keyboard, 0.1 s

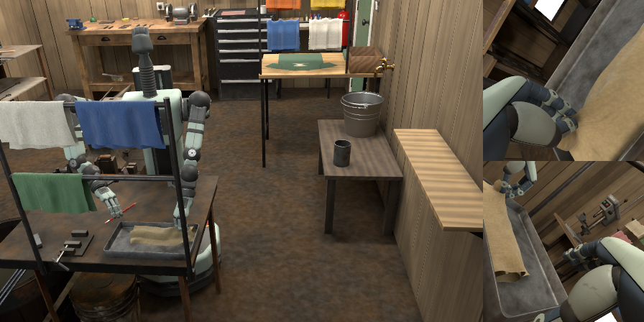R -517 914 1308, 29 89 -37, 54 -47 -70, 81, tips 13 -10 103, 17 88 105, 3 90 105, -11 90 103. L -264 946 1254, 0 100 0, 25 -1 97, 0, tips 13 -39 102, 18 -48 105, 3 -47 104, -11 -43 102. Base. Camera 1724, -2 47 88, 100 4 0

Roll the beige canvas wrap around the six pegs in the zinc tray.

-
